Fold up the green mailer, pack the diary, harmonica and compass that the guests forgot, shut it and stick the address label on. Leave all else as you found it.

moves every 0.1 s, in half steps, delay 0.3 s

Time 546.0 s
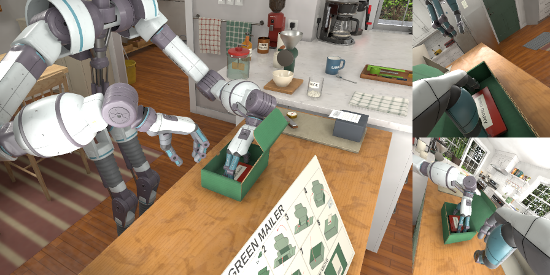C532 R486633436520598504594480529030t521533653i530583654m506584654e342613422 L527677476498600497551503586119t521520648i530366652m506364651e506647600

L500424500
L500424500
L500422500
L500440500
L500472500
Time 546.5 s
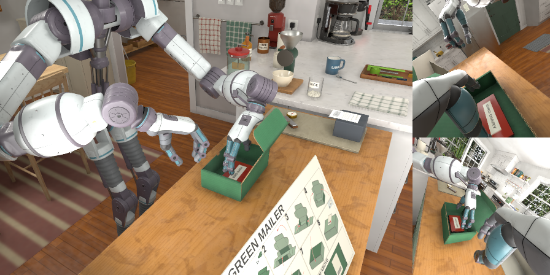C532 R486633436520598504594480529030t521533653i530583654m506584654e342613422 L527661476498600497551503586119t521520649i530366652m506364651e510643598

hold
hold
hold
L520498541500498500500t500497502i500507503m500504502
L540494582500496498500t500493504i500511503m500507503
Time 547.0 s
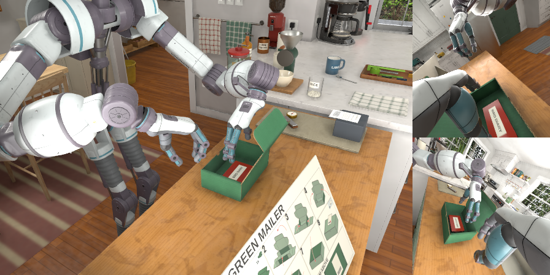C532 R486633436520598504594480529030t521533653i530583654m506584654e342613422 L527651476498600497551503586119t521520649i530366652m506364651e513639597

L550492602502496498500t500490504i500512502m500510503
L548492602502496500500t500489503i500509500m500511501
L549494598502496500500t500489501m500511500
L548496596502496500500t500494500i500506499m500511500
L548494596t500497499i500508499m500510500e501494572
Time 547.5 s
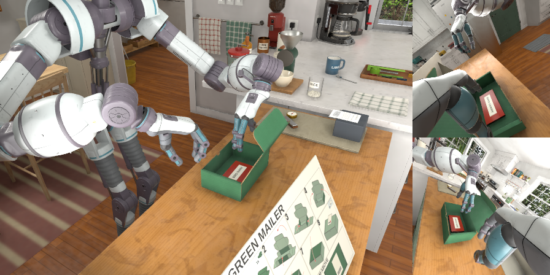C532 R486633436520598504594480529030t521533653i530583654m506584654e342613422 L534650490499600498549502587119t521514652i530379656m506371654e515639609

L549494598504498501500t500496500i500510500m500510500e500492569
L552492596t500492500i500510500m500511500
L552494594502502500500t500490500i500510500m500511500
L559494590502512500500t500489500i500510500m500511500
L565494583502522500500t500489500i500510500m500511500
